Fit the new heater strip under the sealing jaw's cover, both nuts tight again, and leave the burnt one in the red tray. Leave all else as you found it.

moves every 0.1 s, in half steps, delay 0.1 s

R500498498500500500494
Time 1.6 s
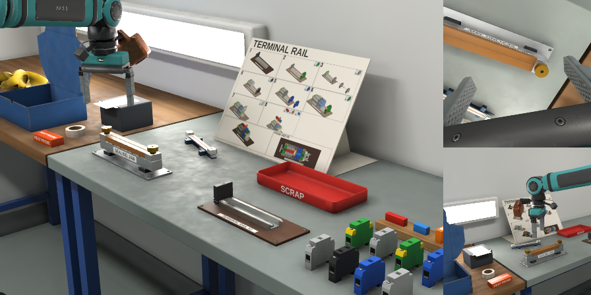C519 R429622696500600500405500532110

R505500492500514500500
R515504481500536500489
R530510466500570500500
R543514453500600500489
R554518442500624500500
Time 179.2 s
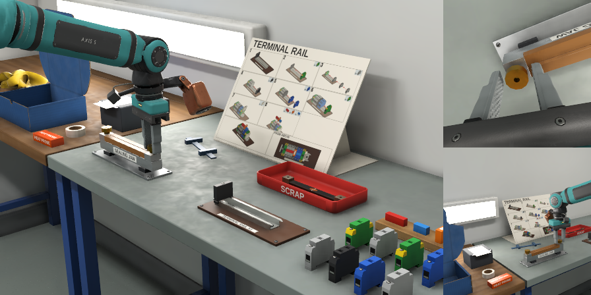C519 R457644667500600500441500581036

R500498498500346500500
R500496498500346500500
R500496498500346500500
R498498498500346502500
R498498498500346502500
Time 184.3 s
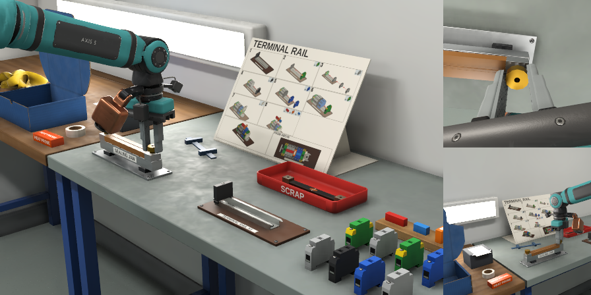C519 R457644667500600500584500446025

hold
hold
hold
R498498500500474500500
R498498500500430500500
R498498500500388500500
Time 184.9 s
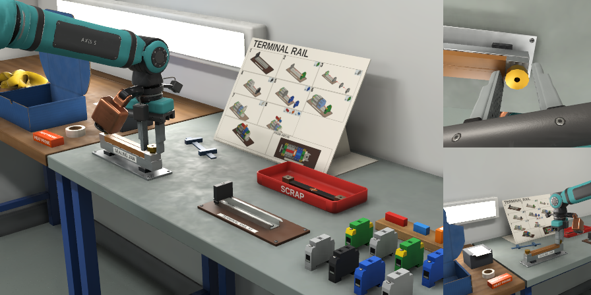C519 R457645667500600500585500448036

R500498498500362500500
R500496498500350500500
R500496498500346498500
R498496498500346498500
R498498498502346498500
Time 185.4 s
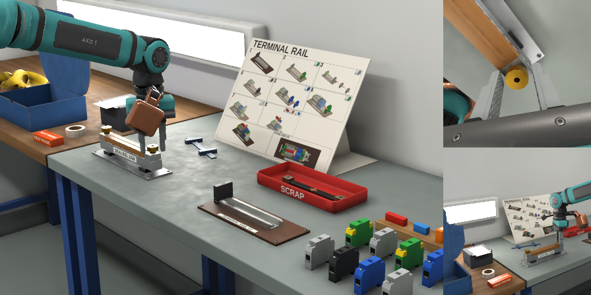C519 R457644667499600500595501531036

R498498498500346500500
R498498498500346500500
R498498500500346500500
R498498500502346500500
R498498498502346500500
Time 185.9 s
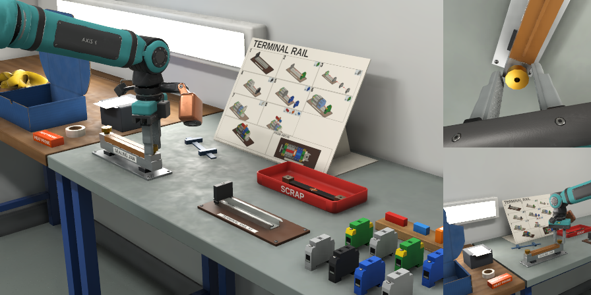C519 R457645667500600500521500598036

R498498498502346500500
R498496498502346498500
R500496498502346498500
R500498498502346500500
R500498498500346500500
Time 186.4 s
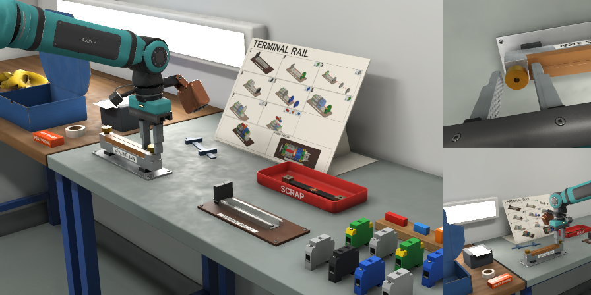C519 R457644667500600500426500567036

R498498498500346500500
R498498500500346500500
R498498498500346500500
R498498500500346500500
R498498498500346500500
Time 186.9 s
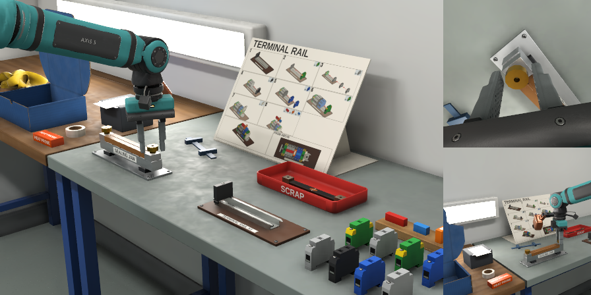C519 R457644667500600500405500469036

R498498498500346500500
R500498498500358500500
R500498498500380500500
R500498500500414500500
R498498500500450500500
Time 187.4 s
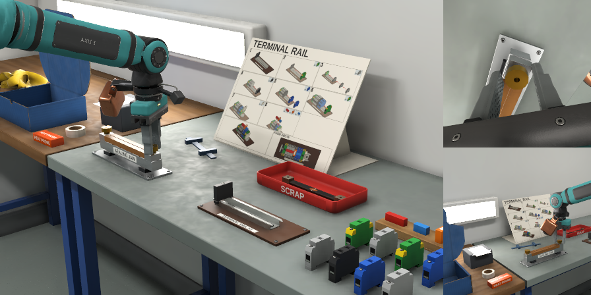C519 R457644667500600500474501403036

hold
hold
R498496498500498500464
hold
hold
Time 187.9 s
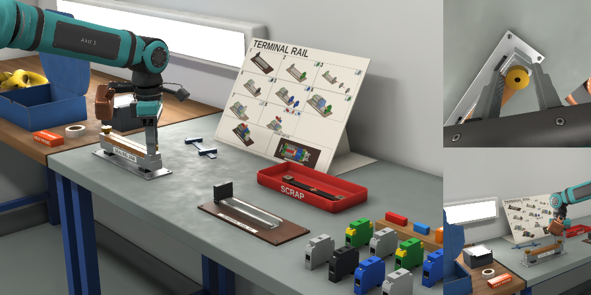C519 R457645667500600500496500400026

hold
R498498498500526500500
R498498498500570500500
R498498498500614500500
R498498498500640500500
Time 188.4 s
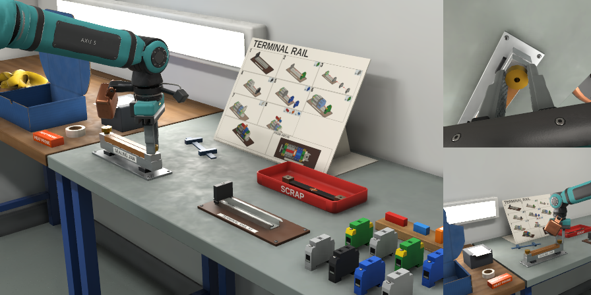C519 R457645667500600500477500403025

R498498498500650500500
R498498498500652502500
R498498498500654502500
R498498498500654500500
R498498498500654500500
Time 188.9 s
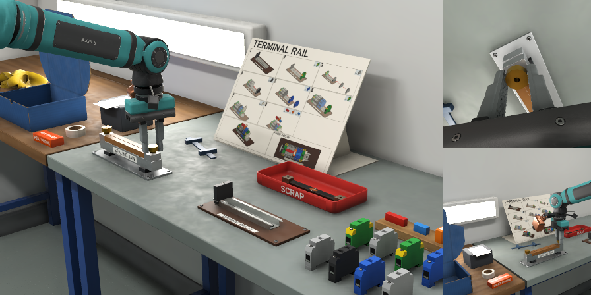C519 R457645667500600500405500468025

R498498498500654500500
R498498498500654500500
R498498498500654500500
R498498498500654500500
R498498498500654500500
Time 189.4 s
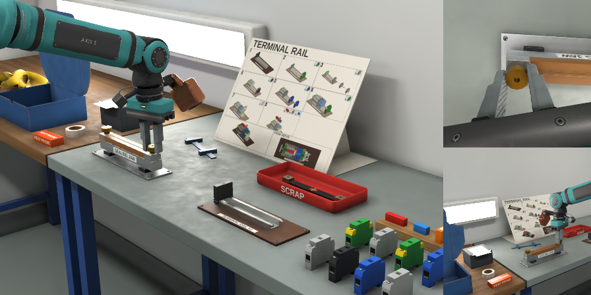C519 R457645667500600500425500566025

R498498498500654500500
R498498498500654500500
R498498498500654500500
R498498498500654500500
R498498498500654500500
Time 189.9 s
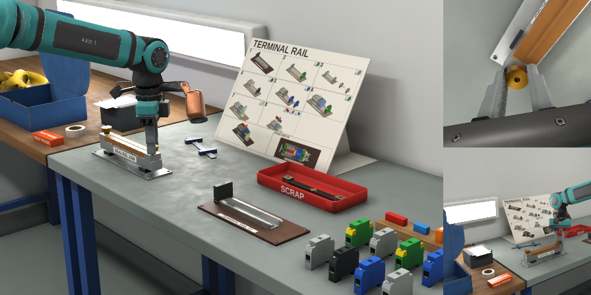C519 R457645667500600500519500598025

R498498500500654500500
R498498500500654500500
R498498500500654500500
R498498500500654500500
R498498500500654500500
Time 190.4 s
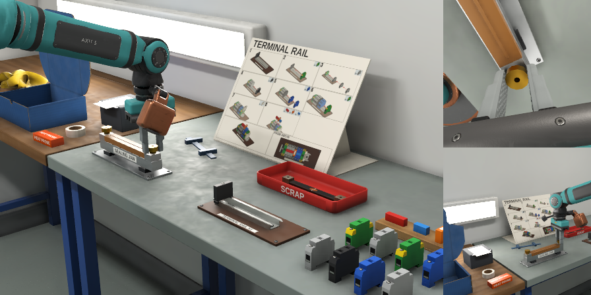C519 R457645667500600500595500533025

R498498500500642500500
R498498500500620500500
R498498500500586500500
R498498500500550500500
hold
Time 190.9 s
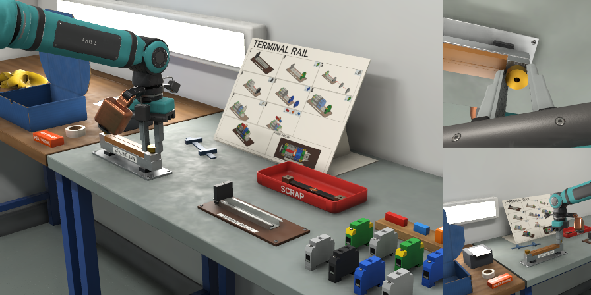C519 R457645667500600500588500452025

hold
hold
hold
R498498500500500500500
hold
hold
R498498498
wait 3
R498498498500500500511
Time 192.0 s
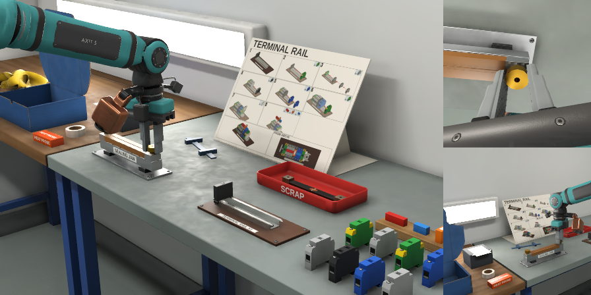C519 R457645667500600500584500446025

hold
hold
hold
R498498500500482500500
R500498500500442500500
R500498500500400500500
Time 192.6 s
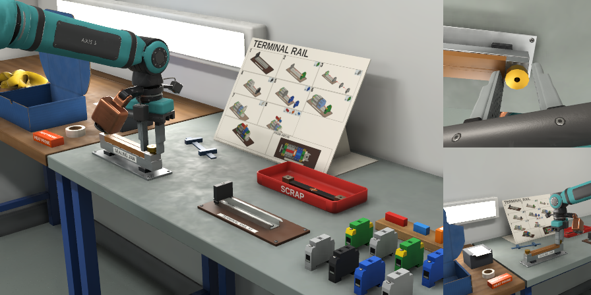C519 R457645667500600500585500447036

R500496500502368500500
R498496498502354500500
R498496498502348500500
R498498498500346498500
R498498498500346498500
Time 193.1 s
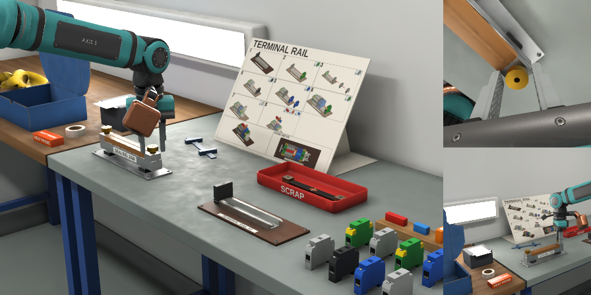C519 R457645667499600500597501525036

R498498500500346498500
R498498498500346498500
R498496498500346500500
R498496498502346500500
R498496498502346500500
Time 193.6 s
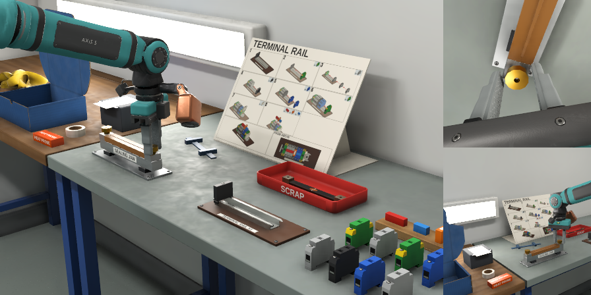C519 R457645667500600500527500596036

R500498498502346500500
R500498498502346498500
R500498500500346500500
R498498500500346500500
R498498498500346500500
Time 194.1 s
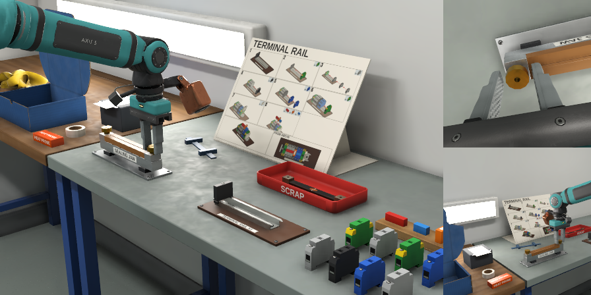C519 R457645667500600500430500571036

R498498498502346500500
R498496498502346500500
R498496498500360500500
R498498498500402500500
R498498498500446500500
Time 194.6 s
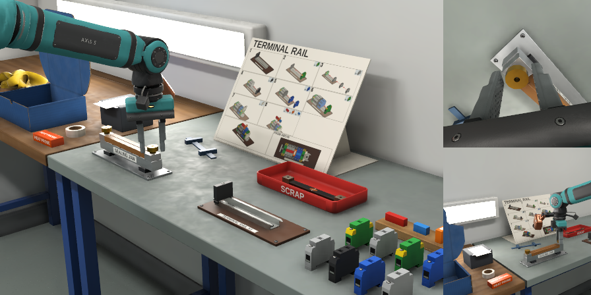C519 R457645667500600500403500476036

hold
hold
hold
R500498500500500500464
hold
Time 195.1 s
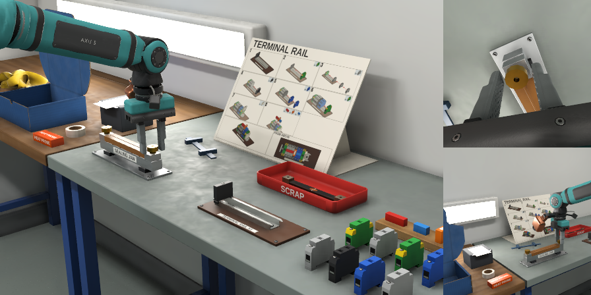C519 R457645667500600500411500454036

hold
hold
R498498498500514500500
R498498498500556500500
R498498498500600500500
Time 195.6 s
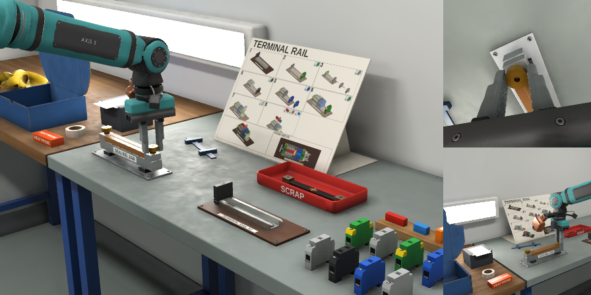C519 R457645667500600500410500457025

R498498498500634500500
R498498498500646500500
R498498498500652500500
R498498498500654500500
R498498498500654500500
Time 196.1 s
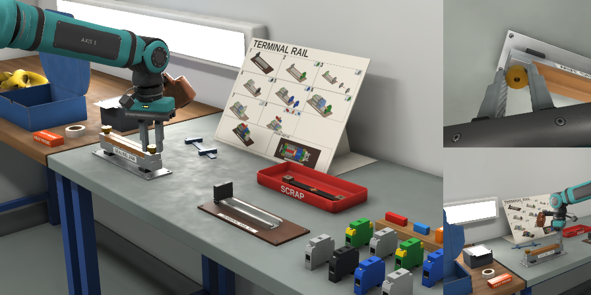C519 R457645667500600500410500543025

R498498498500654500500
R498498498500654500500
R498498498500654500500
R498498498500654500500
R498498498500654500500
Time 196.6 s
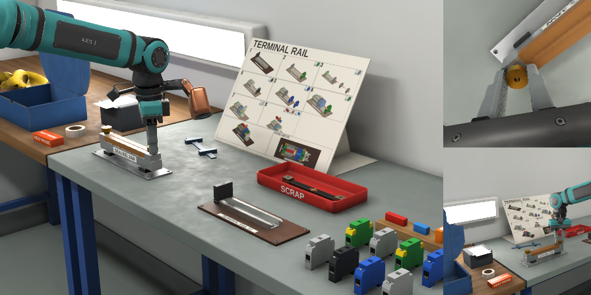C519 R457645667500600500492500600025

R498498500500654500500
R498498500500654500500
R498498500500652500500
R498498500500640500500
R498498500500610500500
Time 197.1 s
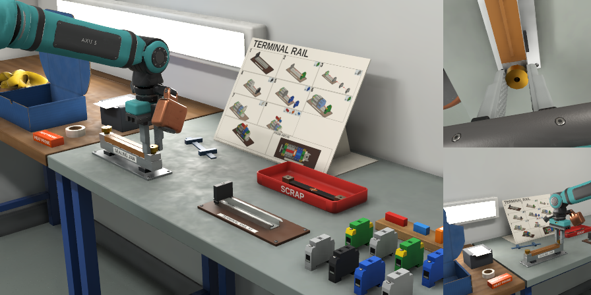C519 R457645667500600500582500557025

R498498500500580500500
R498498500500558500500
R498498500500548500500
R498498500500544500500
R498498500500538500500
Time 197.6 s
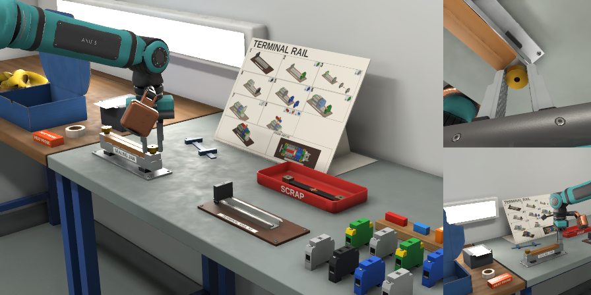C519 R457645667500600500600500509025

R498498500500528500500
hold
hold
hold
hold
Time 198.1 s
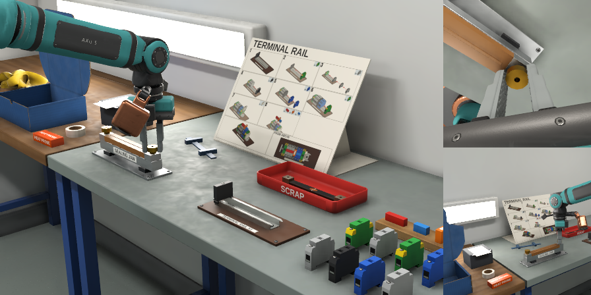C519 R457645667500600500600500495025

R498498498502500500515
hold
hold
hold
hold
R498482498
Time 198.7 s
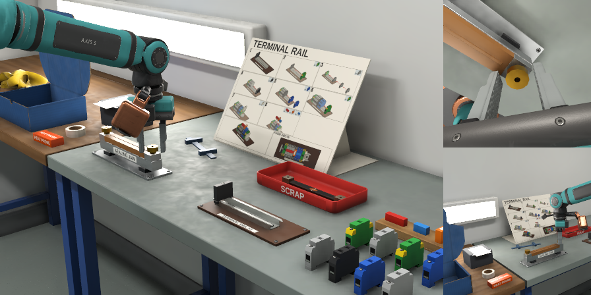C519 R457645667500600500600500495040

R498458498500500500512
R500424500
R500394500500500500519
R500376500
R498370498500500500509
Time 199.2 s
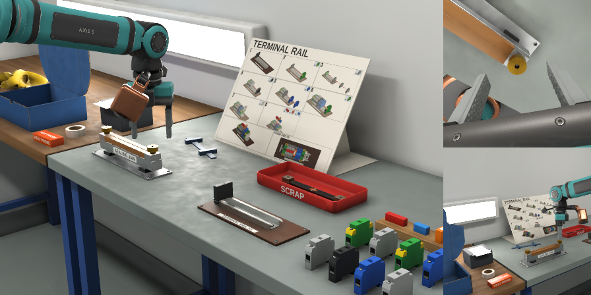C519 R457633667500600500600500494071

R498384498
R498406498
R498438498
R498466498
hold
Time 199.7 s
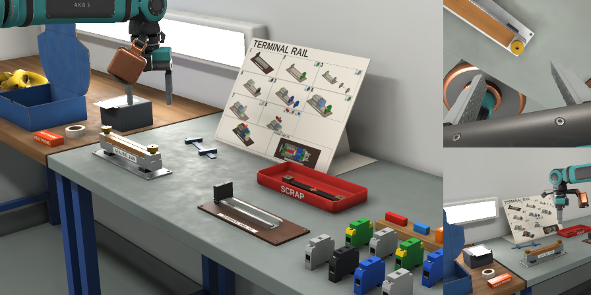C519 R457614667500600500600500494080

hold
hold
hold
hold
hold
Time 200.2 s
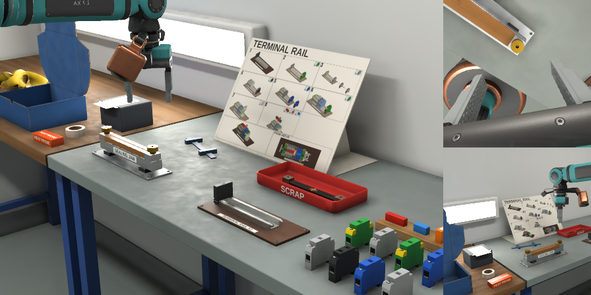C519 R457614667500600500600500494080

hold
hold
hold
hold
hold
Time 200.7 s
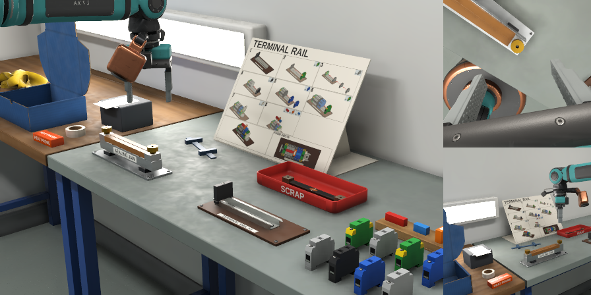C519 R457614667500600500600500494080

done
